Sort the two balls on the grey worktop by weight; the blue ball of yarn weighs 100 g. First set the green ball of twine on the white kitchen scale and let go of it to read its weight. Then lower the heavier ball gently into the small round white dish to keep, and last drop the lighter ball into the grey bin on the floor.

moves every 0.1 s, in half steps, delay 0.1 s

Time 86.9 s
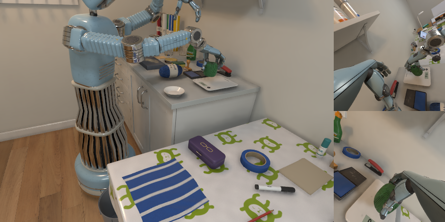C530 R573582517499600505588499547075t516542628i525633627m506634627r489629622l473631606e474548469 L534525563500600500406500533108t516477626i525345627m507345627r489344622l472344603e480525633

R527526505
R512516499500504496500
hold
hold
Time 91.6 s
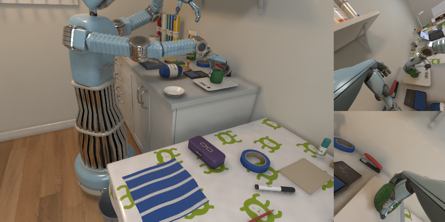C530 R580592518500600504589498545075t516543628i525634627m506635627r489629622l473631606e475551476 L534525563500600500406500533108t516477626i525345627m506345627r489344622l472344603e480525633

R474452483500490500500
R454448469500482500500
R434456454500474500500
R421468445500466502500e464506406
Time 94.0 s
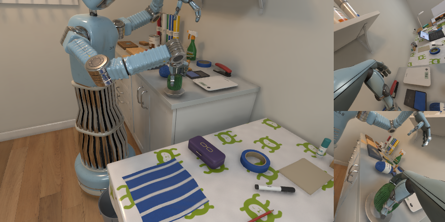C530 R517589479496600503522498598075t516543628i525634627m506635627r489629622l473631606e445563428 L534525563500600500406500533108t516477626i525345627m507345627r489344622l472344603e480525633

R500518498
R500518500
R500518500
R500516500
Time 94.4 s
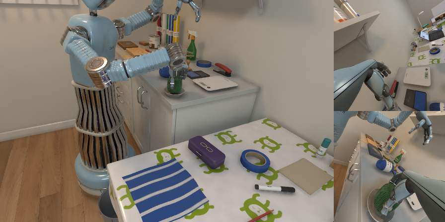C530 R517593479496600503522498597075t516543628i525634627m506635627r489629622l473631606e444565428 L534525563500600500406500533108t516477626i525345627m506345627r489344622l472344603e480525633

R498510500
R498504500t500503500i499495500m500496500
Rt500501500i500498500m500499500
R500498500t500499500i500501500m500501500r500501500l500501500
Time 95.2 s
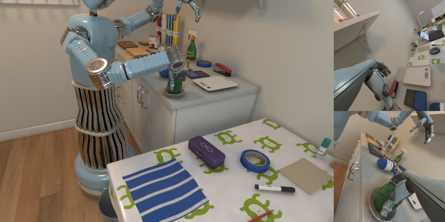C530 R518594479496600503522498597085t516538627i525639627m506640628r489635623l473637607e444565429 L534525563500600500406500533108t516477626i525345627m507345627r489344622l472344603e480525633

Rt500487499i499512500m500512500l499515494
Rt500491498i500507500l500503498
Ri500503500
Rt500498499l500501499
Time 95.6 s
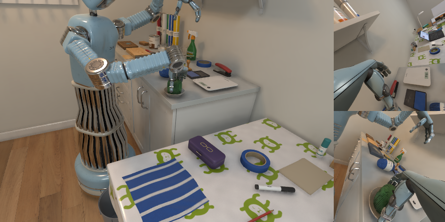C530 R517594479496600503522498597108t516524627i525655628m506655628r489655623l473654604e444565428 L534525563500600500406500533108t516477626i525345627m507345627r489344622l472344603e480525633

hold
hold
R500484500
R500464502
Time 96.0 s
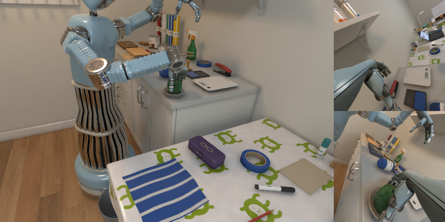C530 R517594479496600503522498597108t516523626i525655628m506655628r489655623l473654605e444565428 L534525563500600500406500533108t516477626i525345627m506345627r489344622l472344603e480525633

R501444508500498500500
R500432516500494498500
R498426536500488498500
R497428559500484498500
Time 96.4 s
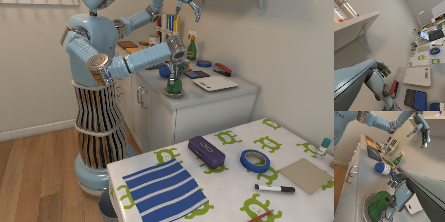C530 R518581481497600503519498598108t516522626i525655628m506655628r489655623l473654604e448558430 L534525563500600500406500533108t516477626i525345627m507345627r489344622l472344603e480525633

R496442579500478498500
R493462592500474498500e546474547
R492480598500472498500e545482551
R490492602500472498500e546492559
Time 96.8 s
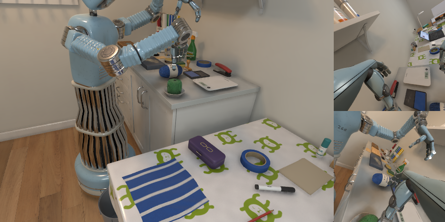C530 R517570499498600502502498600108t516522626i525655628m506655628r489655623l473654604e459553440 L534525563500600500406500533108t516477626i525345627m506345627r489344622l472344603e480525633

R490504602500472496500e542498561
R490508602501472496500
R488510600501472496500
R490510598500472496500
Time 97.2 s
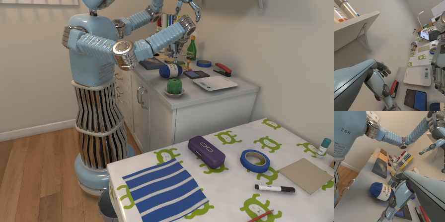C530 R516571522500600501480499598108t516522626i525655628m506655628r489655623l473654604e468552455 L534525563500600500406500533108t516477626i525345627m507345627r489344622l472344603e480525633

R491508592500474496500
R494508579502478498500
R495506555502484498500
R496504533502488498500
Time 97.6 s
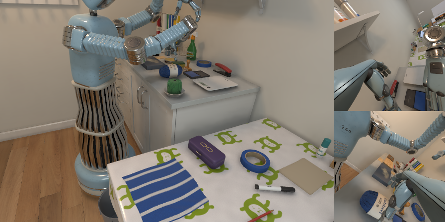C530 R515573541502600501462499593108t516522626i525655628m506655628r489655623l473654604e474551470 L534525563500600500406500533108t516477626i525345627m507345627r489344622l472344603e480525633

R498502514
hold
R500498500
hold
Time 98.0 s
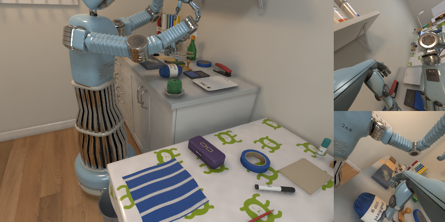C530 R515574544502600502459499591108t516522626i525655628m506655628r489655623l473654604e475551472 L534525563500600500406500533108t516477626i525345627m507345627r489344622l472344603e480525633

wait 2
R500514500t500502500i500499500m500499499r500498500l499500500
R500532500t500504501i500497501m500498500
R500554500t500501500i500499500m500499500r500498500
R502568500498500500500t500503501i500498501m500498501l500501499e496530497
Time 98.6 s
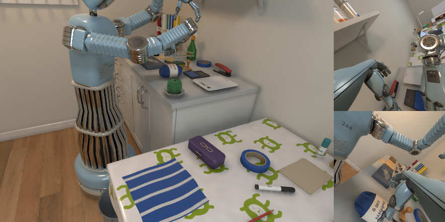C530 R515579544502600502459499591108t516525627i525653628m506654627r489654623l472653606e474555472 L534525563500600500406500533108t516477626i525345627m507345627r489344622l472344603e480525633

R500566500t500499500i499500500m501500500
R500556500t500502501i500498501m500499500
R500542502t500505501i500496501m500498500
R500528500
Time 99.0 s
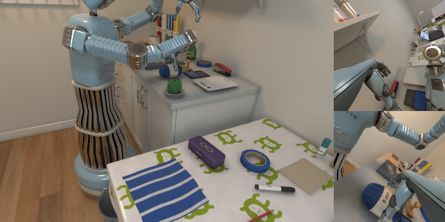C530 R515592544502600501459500591108t516526628i525652629m506653628r489653623l473652607e473561472 L534525563500600500406500533108t516477626i525345627m506345627r489344622l472344603e480525633

R500514500t500498499i500501499m500500499
R500504500i500503498
hold
hold
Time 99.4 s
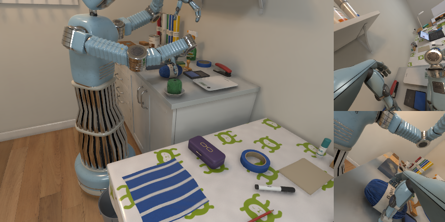C530 R515595544502600501459500591108t516526627i525652628m506652627r489653623l473652607e473562472 L534525563500600500406500533108t516477626i525345627m506345627r489344622l472344603e480525633

R498500498t500503499i500495500m500494500r500495500l500498500
R498502498l500496500
Rt500504499i500495500m500494500r500495500
R500502500t500503502i500495500m500494500r500495500
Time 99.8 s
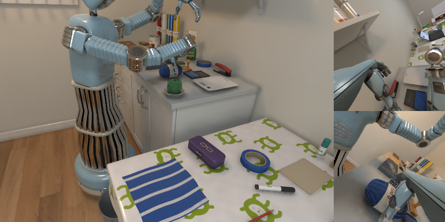C530 R515595544502600501459500591100t516530626i525647627m506646627r489648622l473647608e473562472 L534525563500600500406500533108t516477626i525345627m506345627r489344622l472344603e480525633

R500502500t500505501i500495500m500494500r500495500l499498498
R500502500t500504500i500495500m500494501r500495500l499496499
R500502500t500504499i500495500m500494500r500495500l500496499
R498502500t500504498i500495500m500495500r500495500l500496500
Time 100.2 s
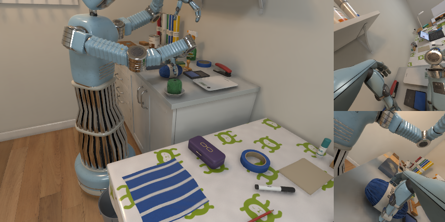C530 R515596544502600501459500591090t516533628i525640627m506639627r489641622l473643606e473562472 L534525563500600500406500533108t516477626i525345627m506345627r489344622l472344603e480525633

Rt500505499i500495500m500501500r500495500l500495500
R500500498t500498499i500495500r500495500l500495500
Rt499500500i500499500m500499500r500494500l500495500
Rt500503500i500498500m500497500
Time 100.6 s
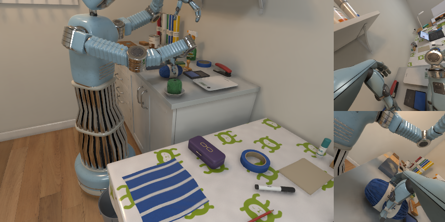C530 R515596544502600501459500591086t516535627i525636627m506639627r489635622l473636606e473562472 L534525563500600500406500533108t516477626i525345627m506345627r489344622l472344603e480525633

Rt500506501i500497501m500496500r500499500
Rt500506501i500496501
hold
Rt500505501i500495500m500496500l500498500
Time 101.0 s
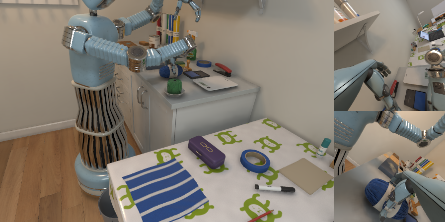C530 R515596544502600501459500591078t516540628i525634627m506635627r489635622l473633607e473562472 L534525563500600500406500533108t516477626i525345627m506345627r489344622l472344603e480525633

Rt500505501r500499500
Ri500495500l500498500
R498496500t500505500m500497500r500499500
R498482498m500497500r500499500l500499500
R493462493i500495500m500496500l500499500
R481446478498502502500
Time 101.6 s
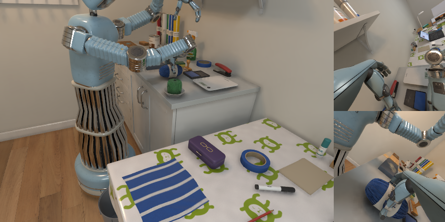C530 R515594544502600501459500591076t516542628i525634627m506634627r489634622l473632607e473561471 L534525563500600500406500533108t516477626i525345627m506345627r489344622l472344603e480525633

R467438462496506502500
R453446441497510504500t500505501i500494501m500496500r500499500l500498500e476488420
R439462427495512507500
R433480417495512507500
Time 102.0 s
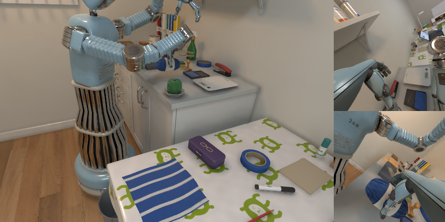C530 R507582534500600498464502593072t516543628i525632627m506633627r489633622l473630606e468558456 L534525563500600500406500533108t516477626i525345627m506345627r489344622l472344603e480525633

R431492416495512509500
R431502416495512509500
R431508418493512509500i499495500m500497500r500499500l500499500e433510416
R433518417493514509500e426508418
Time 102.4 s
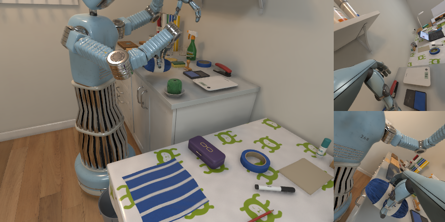C530 R491581516496600495473504596070t516544628i525631628m506631627r489633622l473629606e454562437 L534525563500600500406500533108t516477626i525345627m506345627r489344622l472344603e480525633

R435526417493518509500
R440538419495520509500
R444548420495522509500
R453560425493526509500t500504500m500497500r500499500
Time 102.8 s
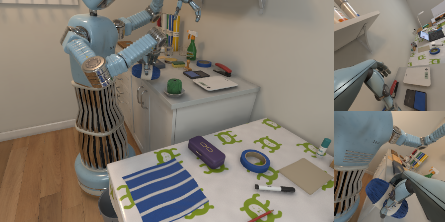C530 R477588499489599491487507599069t516544628i524630628m506631628r489632622l473629606e433565421 L534525563500600500406500533108t516477626i525345627m506345627r489344622l472344603e480525633

R459570430493530507500
R466580438493532507500i500496500r500499500l500499500
R473586443493532505500t500504500i500495500r500499500
R480592448493534505500m500497500l500499500e415502482
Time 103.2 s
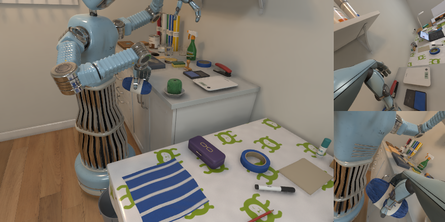C530 R468604484482598490509512599068t516545628i525630628m506630628r489631622l473628606e411567414 L534525563500600500406500533108t516477626i525345627m506345627r489344622l472344603e480525633

R486596453493534505500i500495500r500499500l500499500e428502489
R491600461494534503500
R494602465494536503500
R496600464494536503500
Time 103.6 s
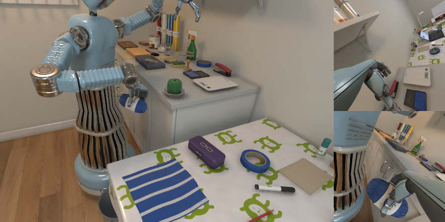C530 R465625475476597492534517592066t516546628i525629628m506629628r489630622l473627606e397570413 L534525563500600500406500533108t516477626i525345627m506345627r489344622l472344603e480525633

R498600466494534503500t500504500i500495500m500496499r500499500l500499500
R496602468494534503500
R496602466492534503500
R496602466494534503500
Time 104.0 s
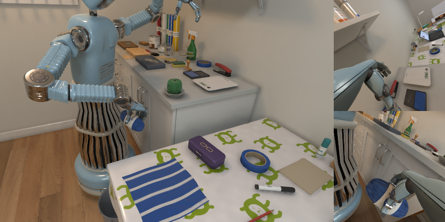C530 R463648467471596495557522579065t516547628i525628628m506628627r489629622l473626606e390576416 L534525563500600500406500533108t516477626i525345627m506345627r489344622l472344603e480525633

R498602466494534503500
R496602466494534503500t500505500i499494500m500496500r500499500l500498500
R496602466494534503500
R494602466494534503500e491542523
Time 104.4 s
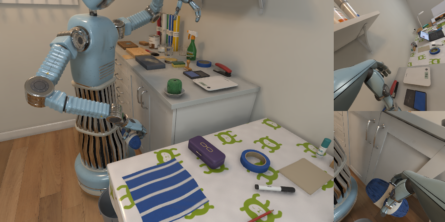C530 R462670460467594499574526561063t516548628i525627628m506628627r489629622l473625606e386586420 L534525563500600500406500533108t516477626i525345627m506345627r489344622l472344603e480525633

R494602466492534503500
R494602465492534503500
R494602465494532503500
R492602467492532501500
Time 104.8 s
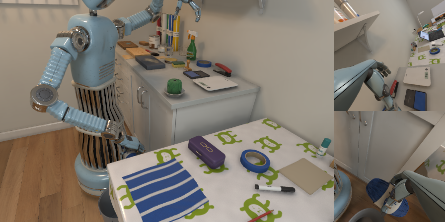C530 R460693452464593504586531539062t516549628i524627628m506627627r489629622l473625606e385596427 L534525563500600500406500533108t516477626i525345627m507345627r489344622l472344603e480525633

R490602467490532501500
R488600467490534501500
R484600468490534499500t500504501i500494500m500496500r500499500l500499500
R478600470486534498500
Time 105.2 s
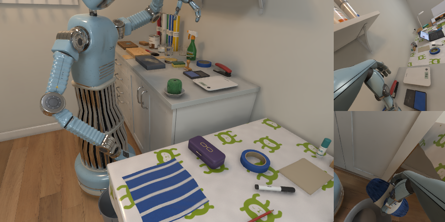C530 R457715445464593507593535515061t516549628i524627628m506627627r489629622l473625606e387608438 L534525563500600500406500533108t516477626i525345627m507345627r489344622l472344603e480525633

R474596471481534496500
R471590475479532494500
R467582480477530495500
R466568486477526497500
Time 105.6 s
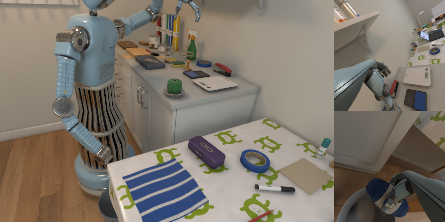C530 R450735439468595504594532488059t516550629i525625628m506626628r489628622l473624606e391618453 L534525563500600500406500533108t516477626i525345627m507345627r489344622l472344603e480525633

R467556494480522498500
R476542499482516498500
R488524499486510500500
R496510500
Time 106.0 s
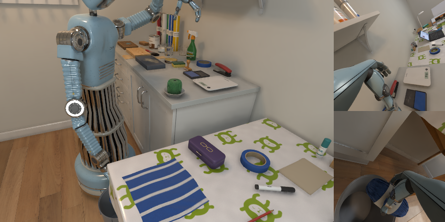C530 R443746437469595495591528470059t516550629i525625628m506626628r489628622l473624606e399623465 L534525563500600500406500533108t516477626i525345627m507345627r489344622l472344603e480525633

hold
hold
hold
R502500500
